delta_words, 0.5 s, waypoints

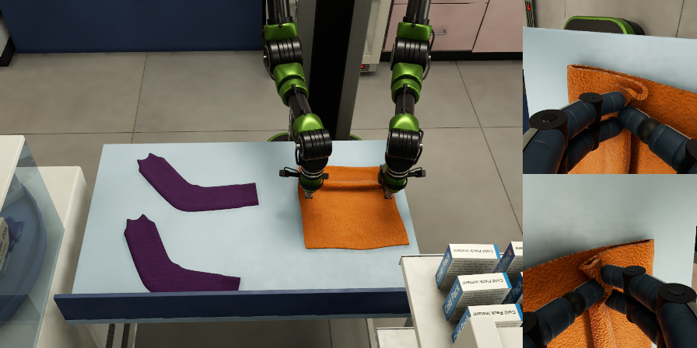R 138 1273 1075, 1 82 57, 1 -57 82, 0, tips 0 -13 143, 12 1 145, -12 2 146. L 362 1274 1078, 1 82 57, -1 57 -82, 0, tips 0 15 142, 12 3 145, -12 4 144. Base. Camera 1433, 0 76 65, 100 0 0

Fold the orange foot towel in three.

R right 1 up 2 near 3t500522489i500482490m500481489 L right 1 up 2 near 4t500481491i500516490m500514492 B500500500
